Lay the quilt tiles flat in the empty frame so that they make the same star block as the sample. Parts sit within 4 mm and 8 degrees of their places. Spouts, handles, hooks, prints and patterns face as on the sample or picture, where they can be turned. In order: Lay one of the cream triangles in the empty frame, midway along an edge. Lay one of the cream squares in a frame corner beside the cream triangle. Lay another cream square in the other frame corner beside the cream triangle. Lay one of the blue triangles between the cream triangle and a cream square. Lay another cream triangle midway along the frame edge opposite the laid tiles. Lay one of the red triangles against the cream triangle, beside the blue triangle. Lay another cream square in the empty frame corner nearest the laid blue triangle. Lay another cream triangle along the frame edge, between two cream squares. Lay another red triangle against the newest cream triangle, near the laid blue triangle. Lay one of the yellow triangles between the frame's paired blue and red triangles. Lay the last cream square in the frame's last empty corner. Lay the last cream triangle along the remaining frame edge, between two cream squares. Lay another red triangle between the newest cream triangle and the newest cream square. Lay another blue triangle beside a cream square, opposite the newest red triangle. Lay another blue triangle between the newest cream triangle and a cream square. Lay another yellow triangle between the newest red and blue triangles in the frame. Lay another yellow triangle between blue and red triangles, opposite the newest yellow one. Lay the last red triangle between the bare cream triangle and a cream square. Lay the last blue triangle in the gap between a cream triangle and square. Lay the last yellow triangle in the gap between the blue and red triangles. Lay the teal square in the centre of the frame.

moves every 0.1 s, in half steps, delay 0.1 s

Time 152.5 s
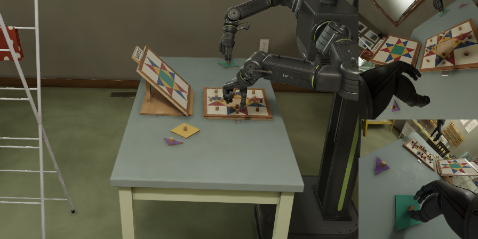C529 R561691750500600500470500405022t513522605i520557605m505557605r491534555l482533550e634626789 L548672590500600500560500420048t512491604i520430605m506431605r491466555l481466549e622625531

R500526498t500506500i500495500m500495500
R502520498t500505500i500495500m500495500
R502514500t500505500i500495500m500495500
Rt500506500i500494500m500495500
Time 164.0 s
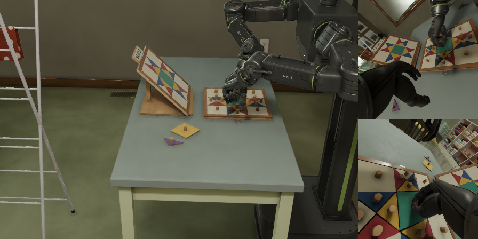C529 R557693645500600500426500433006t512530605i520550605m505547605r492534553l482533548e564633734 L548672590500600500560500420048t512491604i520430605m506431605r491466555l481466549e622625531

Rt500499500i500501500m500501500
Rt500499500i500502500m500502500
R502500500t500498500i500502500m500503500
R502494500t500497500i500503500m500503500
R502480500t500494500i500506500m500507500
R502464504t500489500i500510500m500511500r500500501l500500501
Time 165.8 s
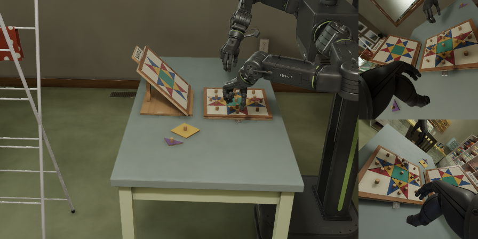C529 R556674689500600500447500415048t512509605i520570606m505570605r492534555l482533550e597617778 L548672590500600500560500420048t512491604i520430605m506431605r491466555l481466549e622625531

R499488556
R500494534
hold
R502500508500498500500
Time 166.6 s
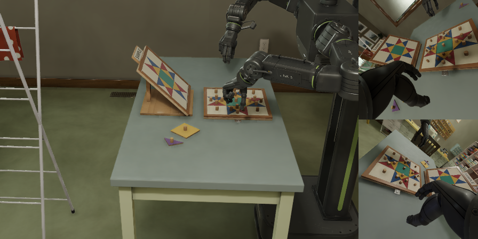C529 R555672698500600500453500412048t512509605i520570606m505570605r492534555l482533550e604617782 L548672590500600500560500420048t512491604i520430605m506431605r491466555l481466549e622625531

hold
hold
hold
R502502498
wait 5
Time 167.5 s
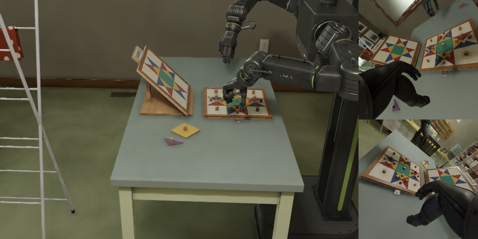C529 R555672698500600500453500412048t512509605i520570606m505570605r492534555l482533550e604617781 L548672590500600500560500420048t512491604i520430605m506431605r491466555l481466549e622625531

hold
hold
hold
hold
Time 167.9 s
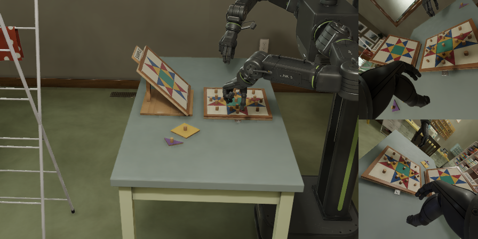C529 R555672698500600500453500412048t512509605i520570606m505570605r492534555l482533550e604617781 L548672590500600500560500420048t512491604i520430605m506431605r491466555l481466549e622625531

hold
hold
hold
hold
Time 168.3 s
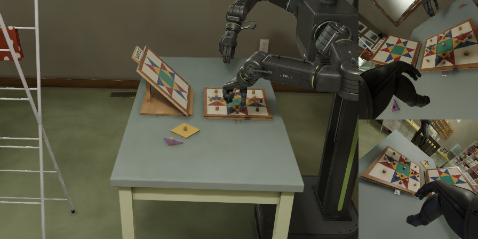C529 R555672698500600500453500412048t512509605i520570606m505570605r492534555l482533550e604617781 L548672590500600500560500420048t512491604i520430605m506431605r491466555l481466549e622625531

done
